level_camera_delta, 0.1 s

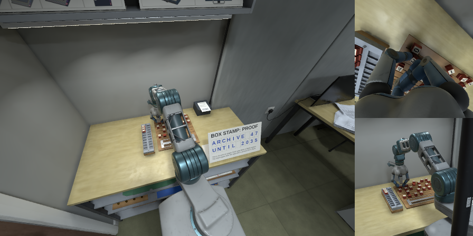R -140 718 678, 0 100 0, 100 0 5, 18, tips 0 -18 157, -23 0 97, 0 19 158, 15 0 129. Base. Camera 752, 0 71 70, 100 0 0

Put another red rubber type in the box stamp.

R500500500500500500482t500505500i499500502m500493498r503500497 B500500500
